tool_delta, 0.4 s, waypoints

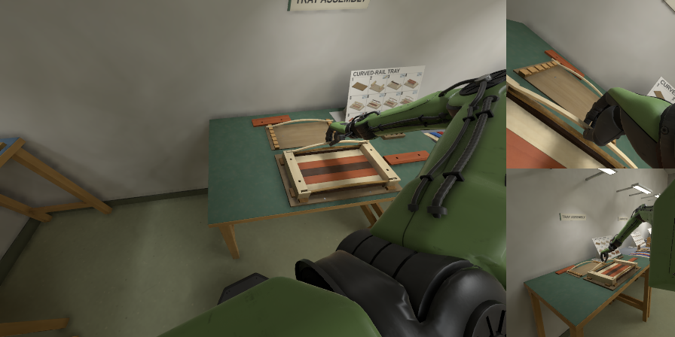R 353 527 573, 4 99 13, -18 -12 98, 3, tips 15 38 124, 23 56 125, 6 56 125, -10 38 59. Base. Head -23 52. Camera 622, 0 78 62, 100 0 0

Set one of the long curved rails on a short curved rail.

R500501500500500500497t502515494i498492497m500493497r500501500 B500500500
